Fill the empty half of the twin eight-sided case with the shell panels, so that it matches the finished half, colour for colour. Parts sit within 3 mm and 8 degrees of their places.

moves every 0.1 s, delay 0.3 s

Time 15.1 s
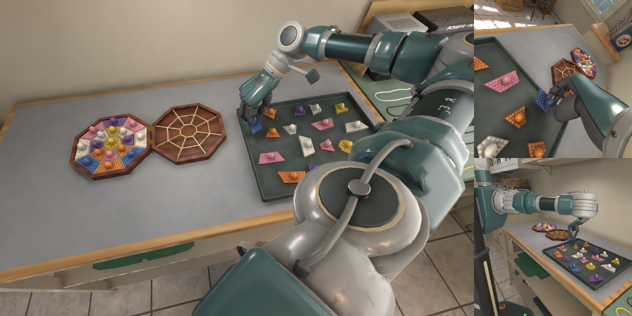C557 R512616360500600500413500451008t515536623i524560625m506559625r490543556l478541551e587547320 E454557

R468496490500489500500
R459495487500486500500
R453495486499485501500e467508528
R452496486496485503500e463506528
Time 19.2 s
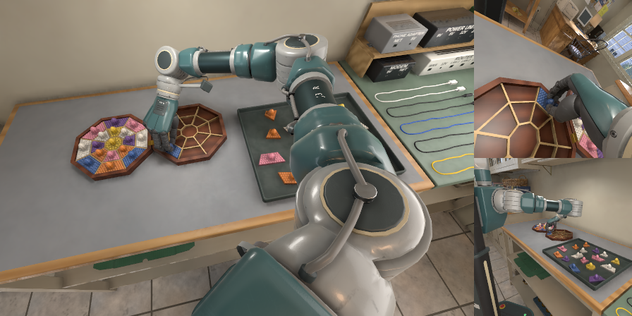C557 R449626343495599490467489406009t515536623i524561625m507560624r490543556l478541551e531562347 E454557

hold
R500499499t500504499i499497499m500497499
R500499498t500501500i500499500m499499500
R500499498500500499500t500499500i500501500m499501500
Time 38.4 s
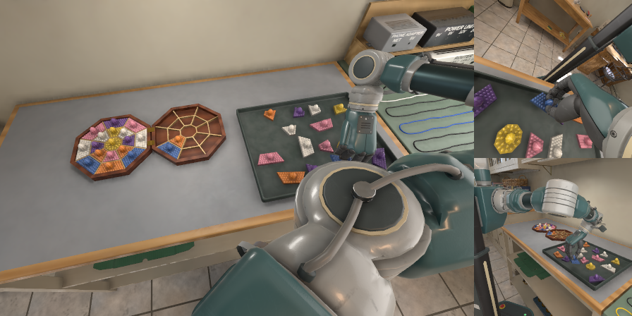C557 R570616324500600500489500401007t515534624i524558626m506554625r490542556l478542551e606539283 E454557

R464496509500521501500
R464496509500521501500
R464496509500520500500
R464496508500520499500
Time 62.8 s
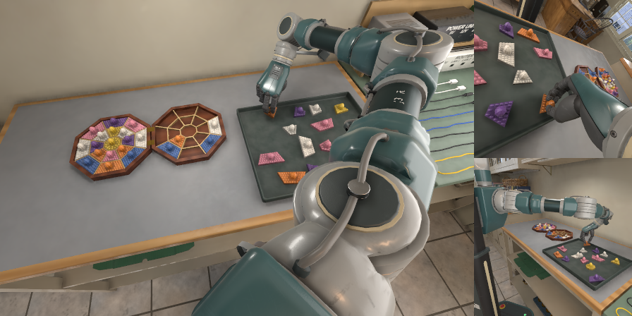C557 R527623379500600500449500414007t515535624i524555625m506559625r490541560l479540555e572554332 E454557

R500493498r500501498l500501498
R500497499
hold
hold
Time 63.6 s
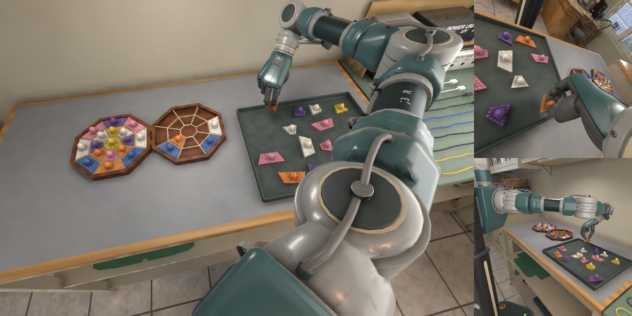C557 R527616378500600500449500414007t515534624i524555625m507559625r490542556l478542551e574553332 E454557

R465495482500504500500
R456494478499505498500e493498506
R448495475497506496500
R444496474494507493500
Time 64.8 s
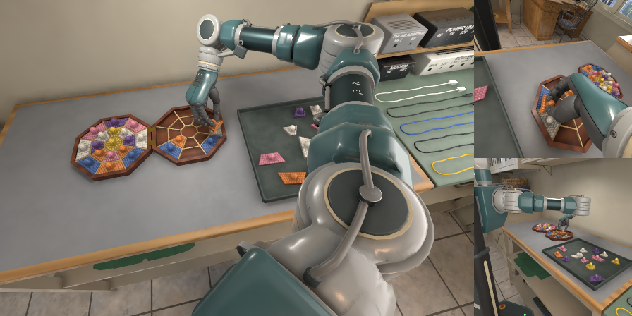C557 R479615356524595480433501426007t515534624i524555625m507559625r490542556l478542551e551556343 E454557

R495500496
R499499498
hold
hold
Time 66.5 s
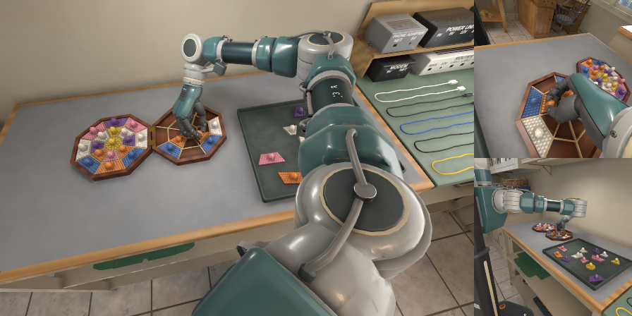C557 R469624354525595480431502428007t515534624i524555625m507559625r490542556l478542551e541561345 E454557

R504502497508500512500
R504503497507500511500
R503503497506500510500
R502502498504500506500
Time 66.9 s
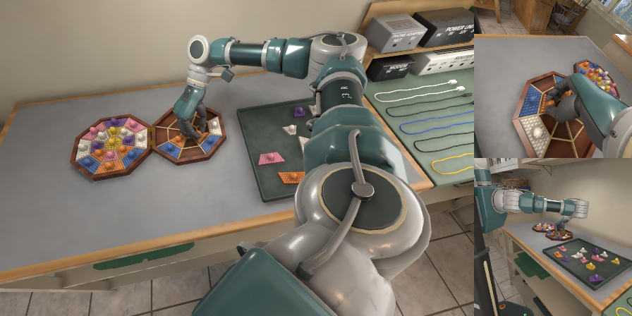C557 R469625354512598488431500428007t515535624i524555625m506559625r490543556l478542551e548560344 E454557

hold
hold
R500500499t500511496i499495498m500493496
R500499499t500504499i500498500m500498499
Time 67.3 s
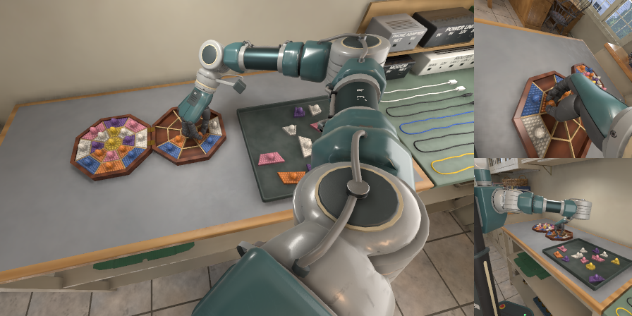C557 R470626353499600496431497428007t515535624i524555625m506559625r489543556l478542551e555560341 E454557

Rt500499500i500501500m500501500
Rt500499500i500501500m500501500
Rt500498500i499502500m500502500
R500498498t500498500i500502500m500502500
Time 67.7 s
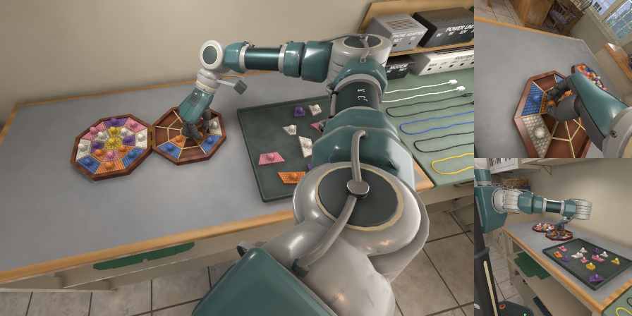C557 R470626353499600496431497427008t515534624i524556625m506559625r489543556l478542551e556560341 E454557

R500495498t500494500i500508500m500506500r500499501l500499501
R500492499t500490500i500514499m500511500r500498504l500500503e501496500
R500488499t500490500i500513500r500499503l501498505e502493500
R502485498t500494500r500499507l501499503
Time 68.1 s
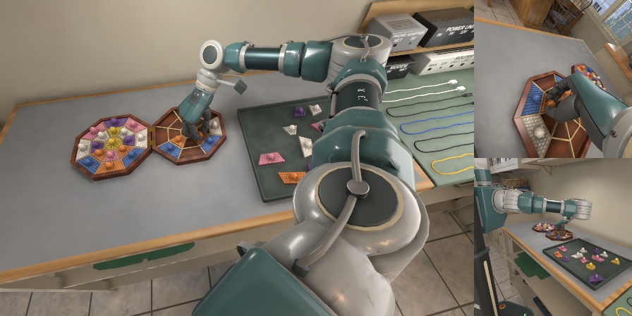C557 R470626353499600496431497428013t515532624i524558625m506561625r489543556l478542551e556560341 E454557

R510482497500499500500l501498505
R521482496501497500500
R533486495501495500500r500500502
R542490494501494500500r500500502l500500502
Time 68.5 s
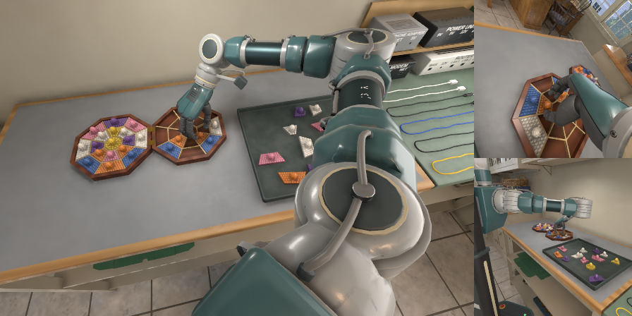C557 R470621353499600496431497427035t515522624i524572625m506572625r490541561l478540555e557557341 E454557

R549493494501493500500
R553495493502493500500
R555498493502492499500
R555499493501492499500
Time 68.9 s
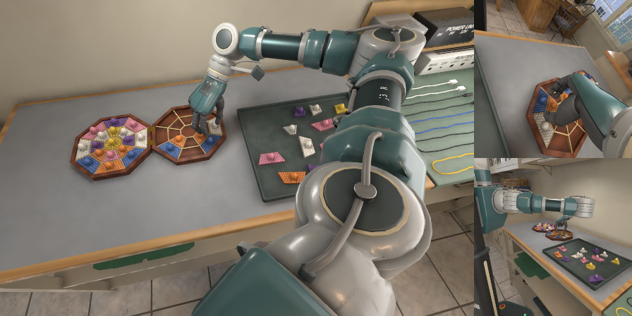C557 R482616352499600497436497424036t515521624i524572625m506572625r490540565l478539559e566555337 E454557

R554500493501492499500
R555501493500492499500
R555503493500492499500
R555505493500492499500
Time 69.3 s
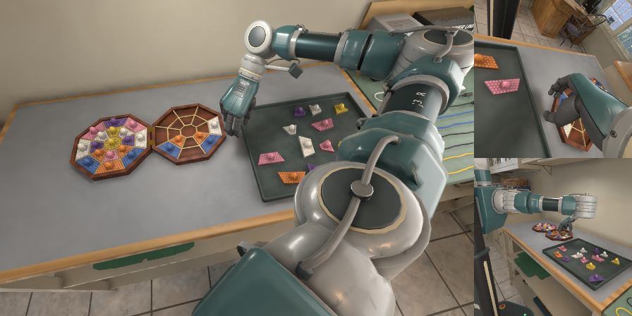C557 R504614350499600500444499417036t515521624i524572625m506572625r490540566l478539560e580551327 E454557

R555506493500492499500
R553506493500493499500e518494476
R547506494500494500500
R538506495500494500500
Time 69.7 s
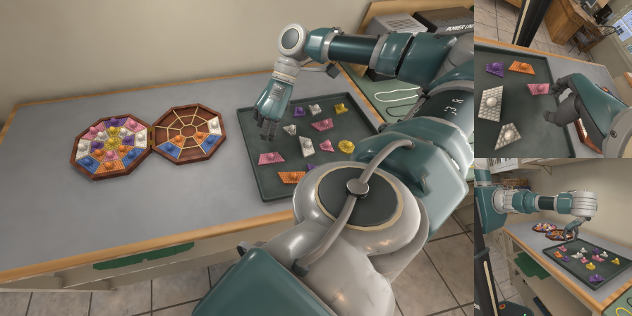C557 R526615347500600500454500411036t515521624i524572625m506572625r490540566l478539560e590546316 E454557

R528504496500496499500
R519503497500497499500
R511501498
R505500499
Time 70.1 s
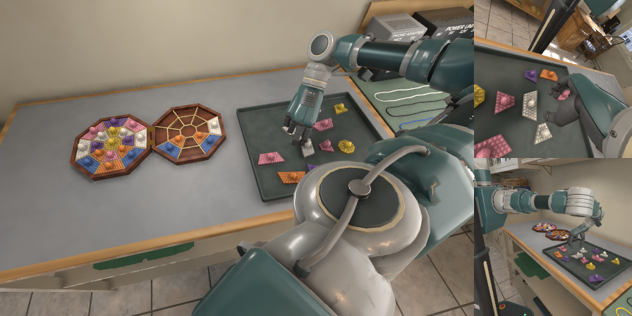C557 R546618345499600500462500407036t515521624i524572625m506572625r490540566l478539560e596543308 E454557

R501500500
R500500500
hold
hold
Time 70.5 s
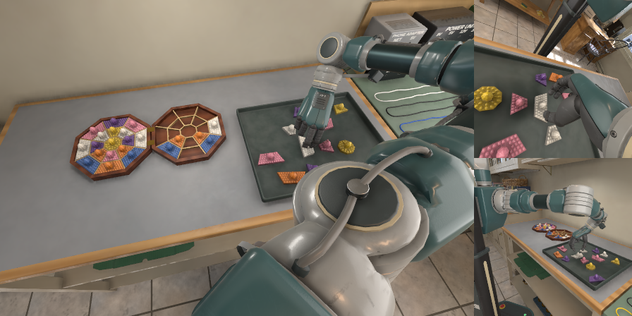C557 R552619344500600500465500406036t515521624i524572625m506572625r490540566l478539560e597542306 E454557

R499505499t500505500i499495500m500496500
R499511499
R499515499t500505500i500495500m500496500
R499515500t500505500i500495500m500496500
R499512499t500504500i500495500m500496500
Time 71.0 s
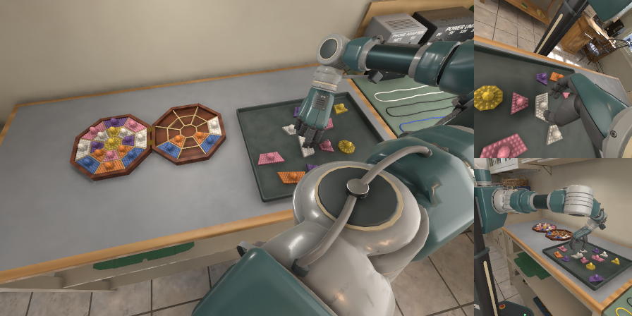C557 R552620345500600500465500406032t515524624i524570625m506571625r490540566l478539560e597542306 E454557

R499507499t500504500i500495500m500496500
Rt500504500i500495500m500496500
Rt500504500i500495500m500496500
Rt500505500i500495500m500496500
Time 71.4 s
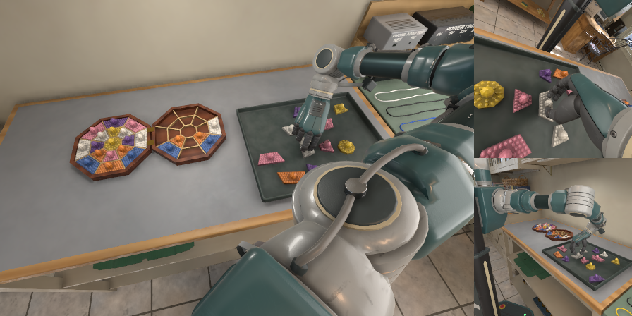C557 R552626345500600500465500406020t515529624i524564625m506566625r490540566l478539560e596543308 E454557

Rt500500499i500498500m500496500
Ri500500499m500496500
Rt500500499m500495500
R500499499m500495500
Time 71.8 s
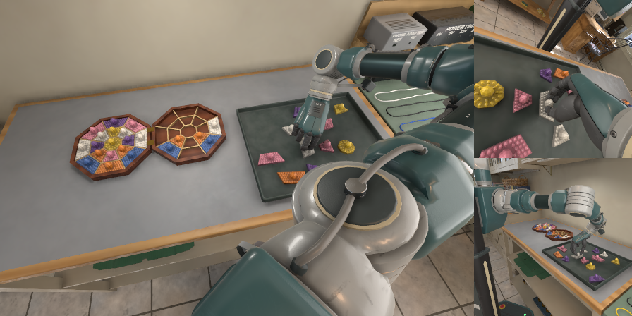C557 R551626345500600500465500406013t515532625i524560626m506561625r490540566l478539560e596543308 E454557

Rt500499500m500495500
R499498499i500501500m500495500
R499497499t500503500i499500500m500499499
R499495499t501508498i499497499m500498498r500500498l501500498
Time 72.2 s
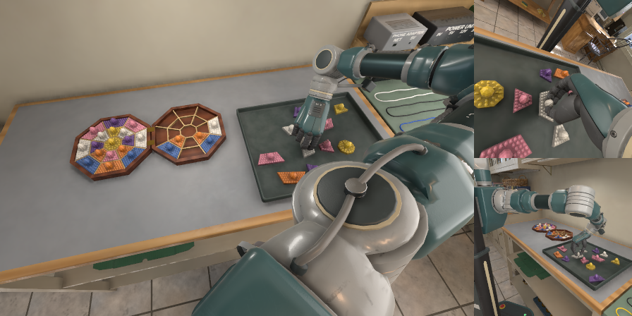C557 R552626345500600500465500406012t515531624i524560625m506555625r490540566l478539560e596543308 E454557

R500492499t501509498r500500497
R500488499i500496499l501501497
R500484499i499495499r500500497
R499482499t501507498i499494498m500498499r500500497l501500497
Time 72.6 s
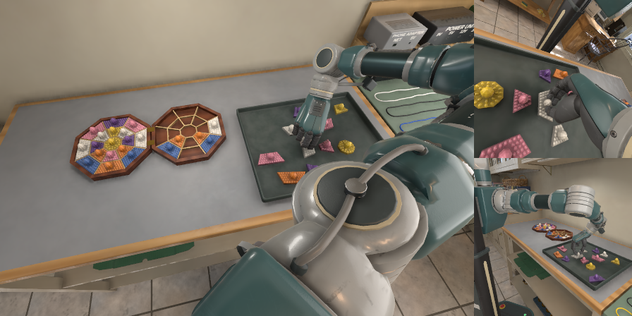C557 R551625345500600500465500406008t515533624i523561625m506553624r490541565l479539559e596543308 E454557

R499483499t501509498i499493498m500497499l500500498
R500488499i499493498r500500497l500500498
R500493499t502510497i499492498l500500498
Rt502510497i498491497m500497499r500501497l500501498
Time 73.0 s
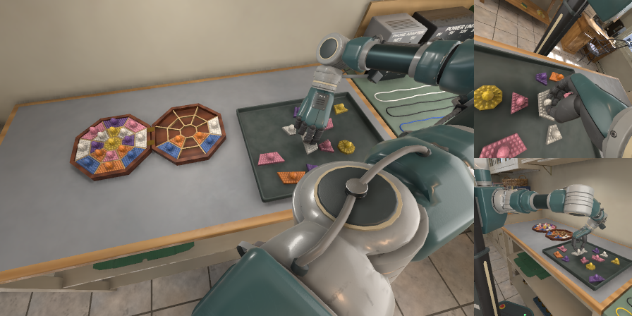C557 R551619345500600500465500406006t515534623i524560625m506551624r490540562l479540556e597542306 E454557

Rt503511497i498490497r500501497l500501498
R499499499l500501498
Rt503512497i498489497r500501498l500501498
Rt503512496
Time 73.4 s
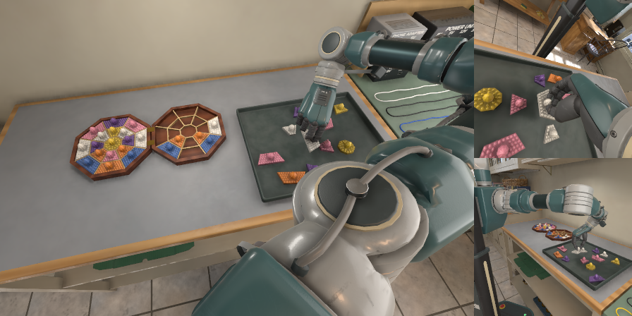C557 R552616345500600500465500406005t514535624i524560625m506550623r490541559l478540553e597542305 E454557

Rt503513496i498487496m500499500r500501499
Ri498486495r500501499
R499500500t503513496
Rm499497499
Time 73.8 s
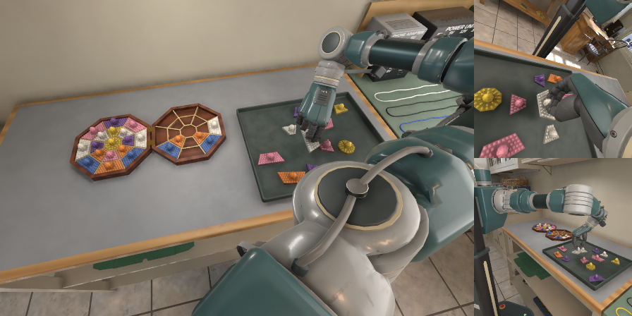C557 R552616345500600500465500406003t515536624i524561626m506548623r490542556l478542551e597542305 E454557

hold
hold
R499502499
R499506499
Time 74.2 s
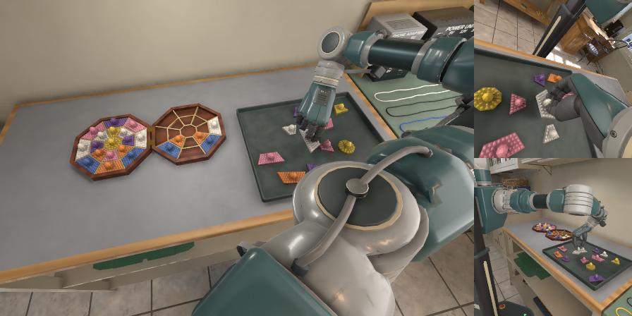C557 R551616345500600500465500406001t514537624i525560626m506547623r490543556l478542551e597542305 E454557

R500513499t505513496i496486495
R500519499
R500518499
R499514499
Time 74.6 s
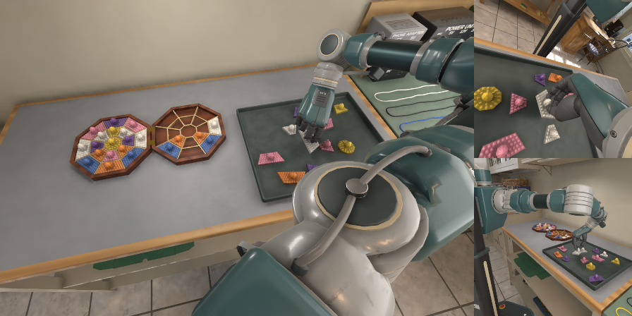C557 R551618345500600500465500406001t514537624i525560626m505546623r490543556l478542551e597542306 E454557

R499508499
R499504499t506514495
Rt506509497i498489496m501501500
Rt505506498i498492497m501502501
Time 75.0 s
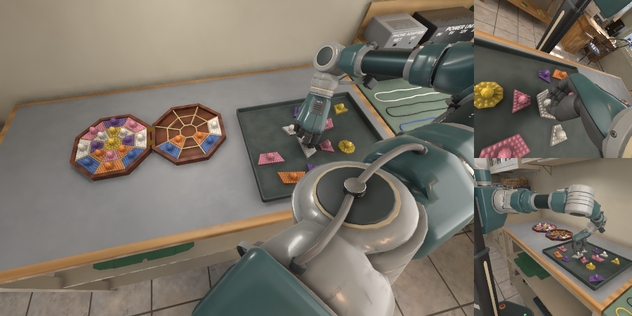C557 R551625345500600500465500406002t514536624i524560626m505546622r490543556l478542551e596542308 E454557

Rt505507498
hold
Rt504507498i499494498
R500499499t501502499i500498499m500501500
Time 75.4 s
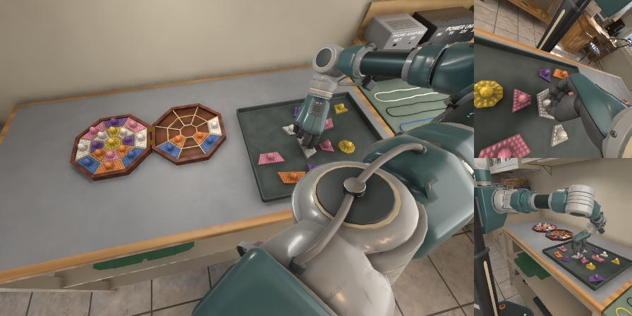C557 R551625345500600500465500406004t515534624i524559626m506547623r490543556l478542551e596543308 E454557

R499498499t500499500i500501500
Rt500499500m500501500
Rt500498500i500502500m500502500
Rt500498500i500502500m500503500
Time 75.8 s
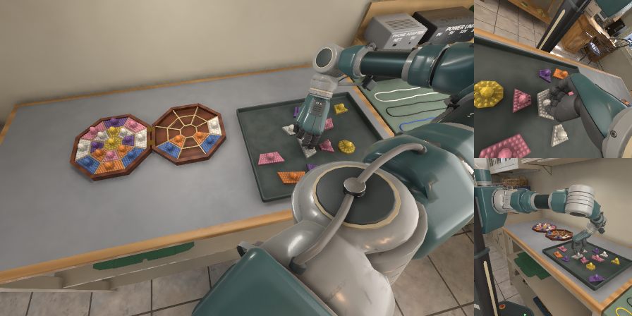C557 R551625345500600500465500406005t515534624i524560626m506547623r490543556l478542551e596543308 E454557

R500498499t500495500i500505500m500508501r500499502l500499501
R500496499t500490500i500510500m500518502r500497503
R500493499t500489500i500510500m500520502r500498506l501498505
R499488499t500493500m500516502r500499504l501499504
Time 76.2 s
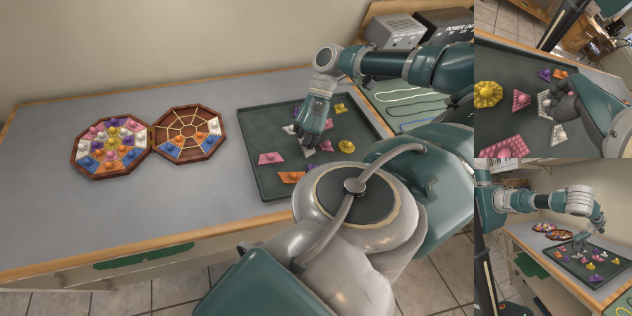C557 R551625345500600500465500406010t514531624i524562626m506550623r490543556l478542551e596543308 E454557

R499485499r500500503l501498504
R500489499r500500502l500500504
R500495499r500500502l500500504
R500498499r500500502
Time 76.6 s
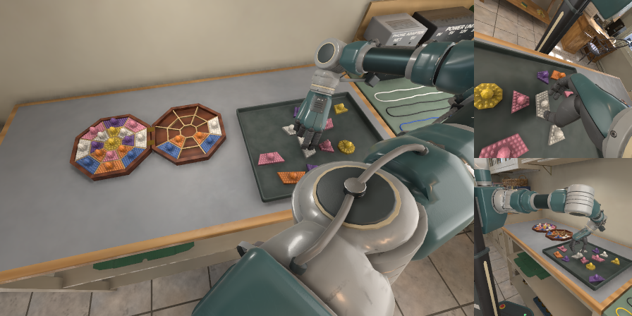C557 R551621345500600500465500406035t514521624i524572626m506571625r490540561l478539555e596542307 E454557

R500498499t501501500r500500502
Rr500500502
Rr500500502
hold
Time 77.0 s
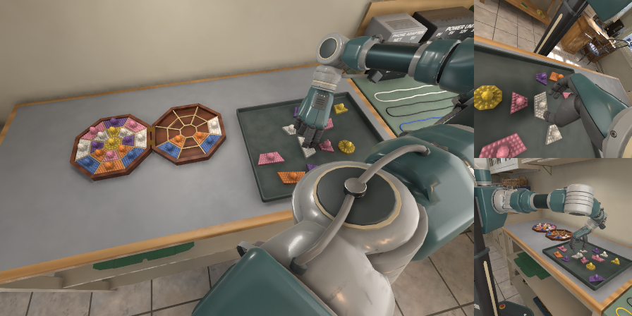C557 R551619345500600500465500406037t514521624i524573626m506572625r490540564l478539559e597542306 E454557

hold
R501505498t500505500i499493500m500495500
R502511498
R502515498t500505500i500493500m500495500
R501515499t500504500i500493500m500494500
R500511498t500504500i500493500m500495500
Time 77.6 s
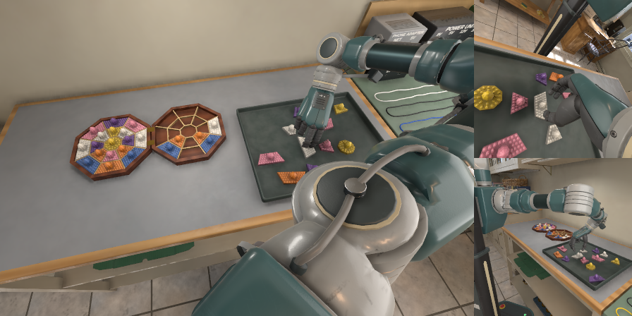C557 R552620345500600500465500406034t515522624i524572626m506571626r490540566l478539560e597542306 E454557

R500506499t500504500i500493500m500494500e500505501
Rt500504500i500493500m500494500
R499500499t500504500i500493500m500494500
R499500499t500505500i500493499m500494500
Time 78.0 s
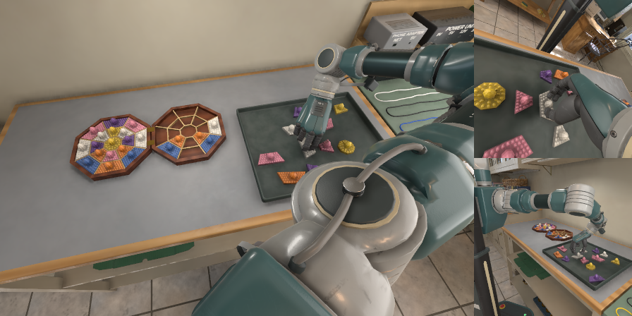C557 R552626344500600500465500406020t515528624i524562626m506564626r490540566l478539560e596542308 E454557

Rt500501500i500497499m500499500
Rt500508498i499495498m500497498r500500499l501500499
R499499500t501515495i498493497m500494496r500500497l501500497
Rt501519493i497490496m500492495
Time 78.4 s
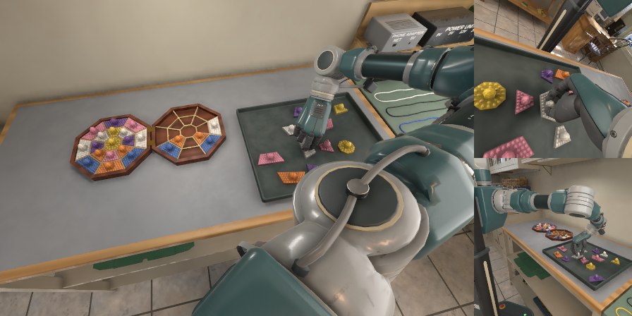C557 R552626344500600500465500406010t515531625i524555626m506557626r490540566l478539560e596543308 E454557

R499498499t502517494m500492496r500500497
Rt502518494i497490496m499491496r500500497l501500498
R500498499t502515496i498491497m499492497l501500498
R500496499t502512497i498492498m499493498r500500497l500500498
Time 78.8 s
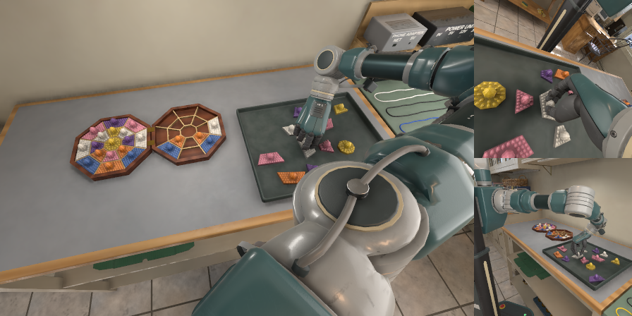C557 R552626344500600500465500406008t515533624i524554626m507557625r490540563l479539557e596543307 E454557

R500492499r500500497l500500498
R499487499i498492497l500500498
R499483499t502513496r500501498l500501498
R500482498
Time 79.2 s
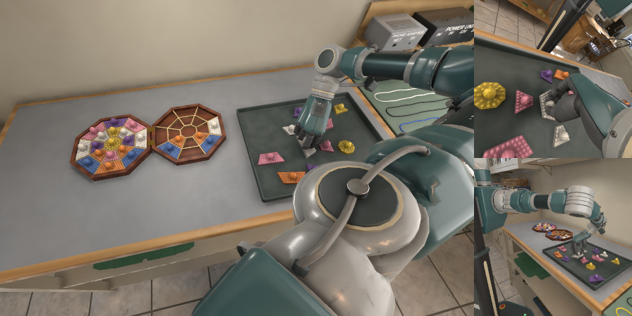C557 R552625344500600500465500406008t515533624i524554626m506557626r490540560l479539555e596543307 E454557

R500483498
R500488499i498493497r499501499l500501499
R499493500
hold
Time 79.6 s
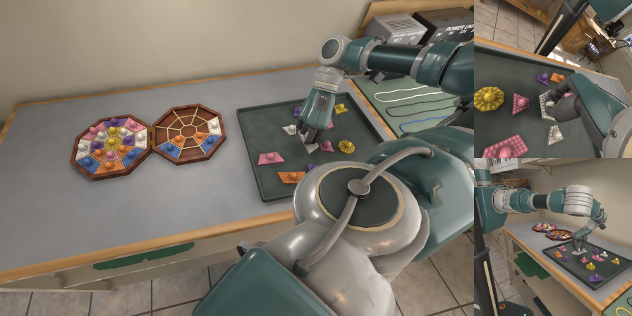C557 R552619344500600500465500406008t515532625i524554626m506557626r491540558l479540552e598542305 E454557

Rt503513496m500494497r500501499l500501499
hold
hold
R492498499
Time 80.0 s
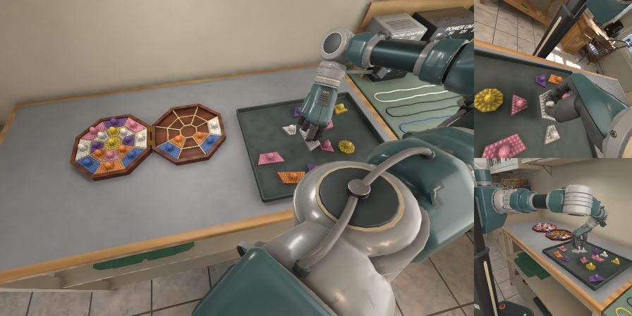C557 R552616344500600500465500406008t515533624i524554626m506557626r490541557l478541552e598542304 E454557

R483497500
R472497501
R464496503
R454495504
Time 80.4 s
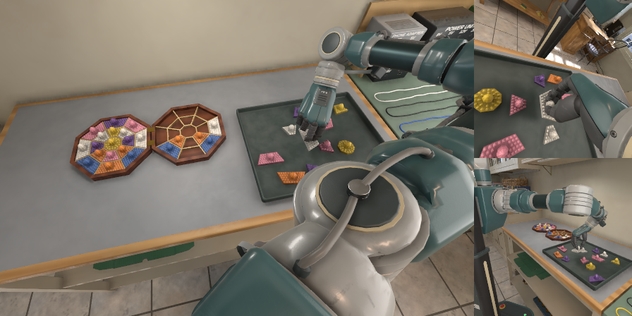C557 R550616344500600500465500406008t515533625i524554626m506557626r490542556l478542551e598542305 E454557

R447494504
R444494504
R444495504500500501500
R444496504499500503500
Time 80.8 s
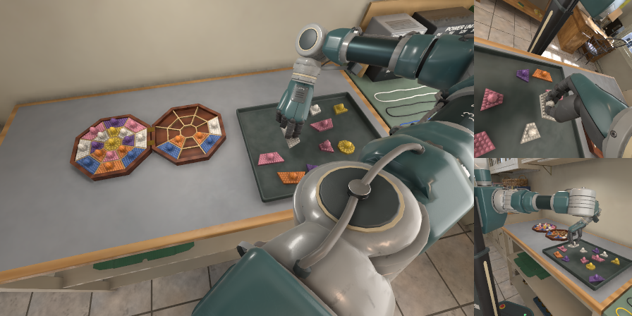C557 R535614346500600500465500406008t515533624i524554626m506557626r490542556l478542551e593545312 E454557

R445496504499500504500
R446497504499500506500
R446498504498500508500
R446499504497500509500t502514496r500501499
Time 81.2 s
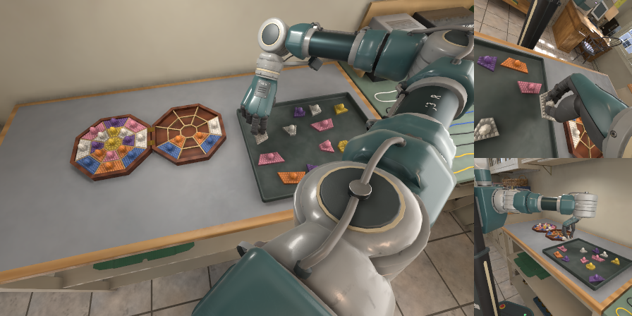C557 R512613348498600499465498406008t515533624i524554626m506557626r490542556l478542551e583549324 E454557

R446500504497500509500t502516495i498491497m500493497
R446501504498500509500t502517494m500492496e465507519
R446502504498500510500t502518494i498490497
R446502504498500510500i497490496
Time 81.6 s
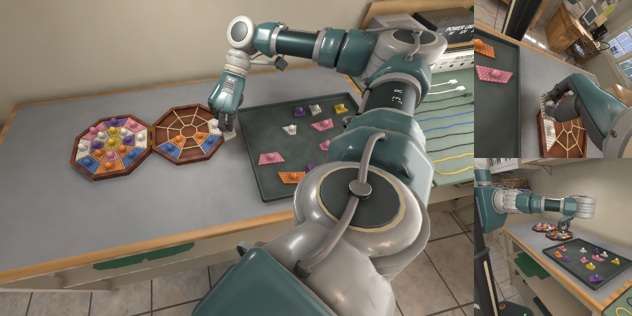C557 R490612350488599495465491407008t515533625i524554626m506557626r490542556l478542551e570554334 E454557

R447504503497500509500m499491496
R446504504498500508500t502515495i497492496m499492496
R447504504498501507500t503517494i498491496
R453504503499501505500t503518494i498490496m500491496
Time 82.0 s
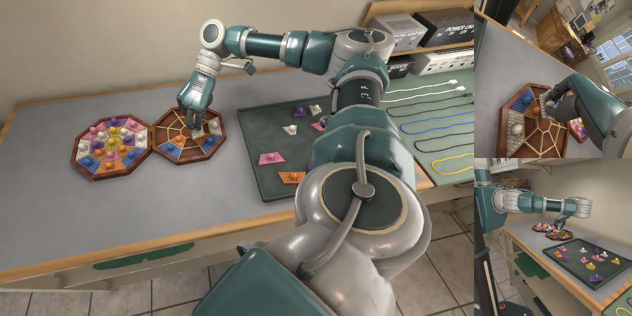C557 R467614352476597491467483407007t515533624i524554626m506557626r490543555l478542551e555558341 E454557

R462504502e464507505
R472502501500500502500e473502503
R481501500
R489501500
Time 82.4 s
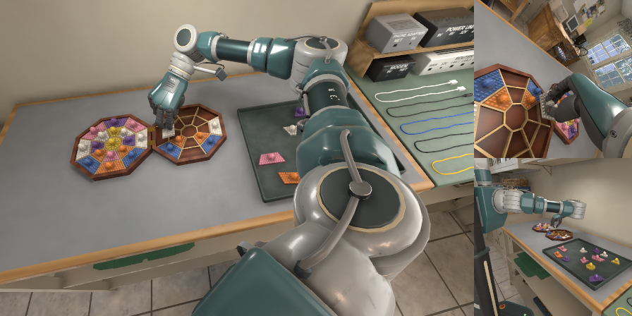C557 R447616354468594488468478408007t515533624i525554626m506557626r490543555l478542551e539563345 E454557

hold
R498499499
hold
hold
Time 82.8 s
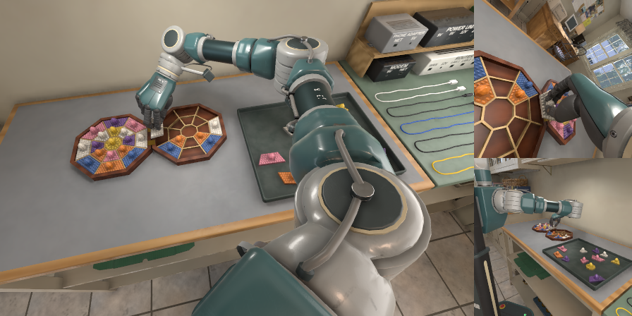C557 R440616355467594488468477408007t515533624i525554626m506557626r490543555l478542551e530564346 E454557

R500506499
R500513500500499500500
R501517500
R501516499
R501511498
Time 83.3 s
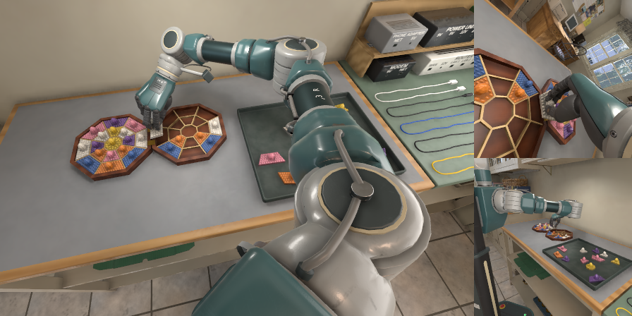C557 R439618355467594488469477408007t515533624i525554626m506557626r490543555l478542551e530564346 E454557

R501507498500500500500
R502503499
R504501499
R505499500
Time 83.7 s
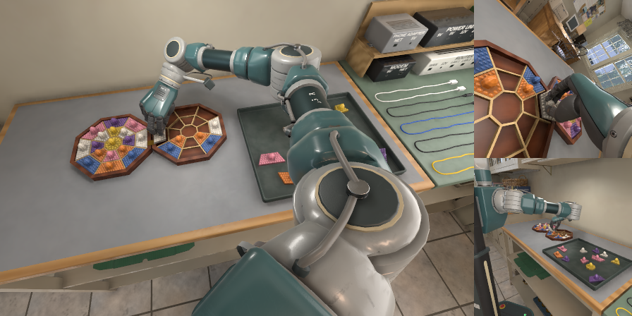C557 R440624355467594488469477408007t515533624i525554626m506557626r490543555l478542551e528567346 E454557

R504499500500500498500
R501500499502500493500t503515495i497491497m499492496
R498501499503500487500t503513496i497492497m500493496
R496502498504500484500t503514495i497491497m500492496
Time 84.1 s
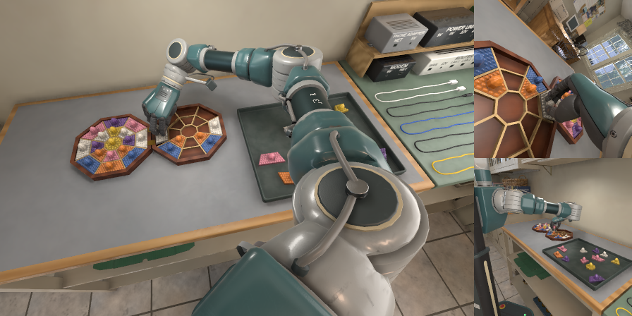C557 R441624355467594488469477408007t515533624i525554626m506557626r490543555l478542551e529567346 E454557

R495502498504500482500t503513496i498492497m500493497e473489501
R494502498504500483500t503514496i498491497m499492497e471489500
R494502498504500484500t503516495i497490496m499491496
R497501498503500490500t502512497i498491497m500492497
